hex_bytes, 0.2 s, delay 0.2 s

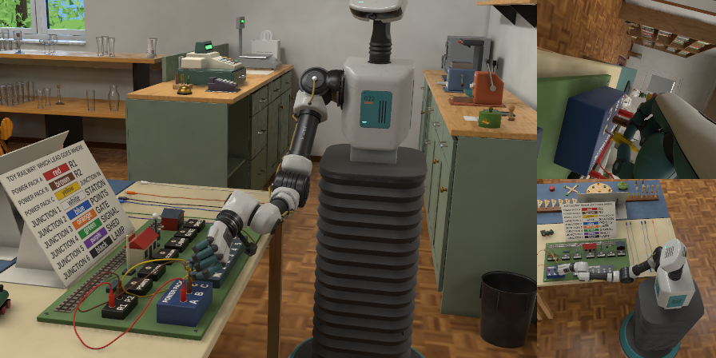R -167 570 1286, -82 45 -36, 41 0 -91, 0, tips 19 35 107, 19 56 107, 7 45 62, -10 43 55, -22 42 50. Base. Camera 1416, 1 26 96, 100 -2 0

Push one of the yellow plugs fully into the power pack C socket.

8268047DF800800800FFF800800800800800800800800800800800800800800800800800800
